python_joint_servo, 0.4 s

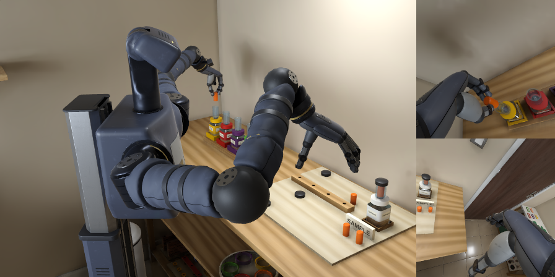R joints 110 45 -76 116 -100 97 -111, 486 -148 389, 0 0 -100, 100 0 0, 96, tips 15 -12 123, 21 106 124, 4 106 125, -13 107 122, -28 104 102. L joints 85 109 -76 38 103 -65 -31, 152 901 245, 1 -1 -100, -73 -68 0, 13, tips 15 -32 124, 23 -60 125, 6 -60 125, -10 -42 59, -21 -41 53. Torso joints 671. Base. Camera 323 -1098 857, -10 92 -39, 99 9 -5
right.servo_j([1.917, 0.787, -1.324, 2.033, -1.745, 1.691, -1.932])
right.gripper.move(0.096)
right.move_thumb(0.015, -0.012, 0.123)
right.move_index(0.021, 0.106, 0.124)
right.move_middle(0.004, 0.106, 0.125)
right.move_ring(-0.013, 0.107, 0.122)
right.move_little(-0.028, 0.104, 0.102)
left.servo_j([1.475, 1.898, -1.324, 0.659, 1.793, -1.128, -0.544])
left.gripper.move(0.013)
left.move_thumb(0.015, -0.032, 0.124)
left.move_index(0.023, -0.060, 0.125)
left.move_middle(0.006, -0.060, 0.125)
left.move_ring(-0.010, -0.042, 0.059)
left.move_little(-0.021, -0.041, 0.053)
torso.move(0.671)
base.move(0.000, 0.000, 0.000)

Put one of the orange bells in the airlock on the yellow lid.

right.servo_j([1.917, 0.786, -1.325, 2.032, -1.746, 1.691, -1.932])
left.servo_j([1.536, 1.905, -1.436, 0.665, 1.823, -1.073, -0.554])
left.gripper.move(0.000)
left.move_thumb(0.015, -0.038, 0.123)
left.move_index(0.023, -0.058, 0.124)
left.move_middle(0.006, -0.057, 0.124)
left.move_ring(-0.010, -0.041, 0.059)
left.move_little(-0.021, -0.040, 0.053)
